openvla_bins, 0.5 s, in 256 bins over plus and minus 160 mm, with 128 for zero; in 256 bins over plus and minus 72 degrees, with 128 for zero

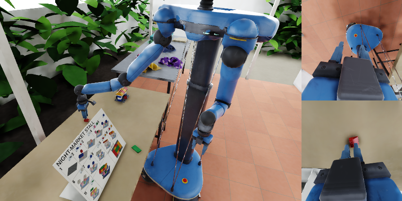R -496 116 1313, -5 83 55, -1 -55 83, 16. L 271 274 977, -5 83 55, -76 -39 52, 50. Base. Camera 898, 5 -83 -55

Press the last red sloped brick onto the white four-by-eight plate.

127 137 135 128 128 128 42 128 128 128 128 128 128 135 128 128 128
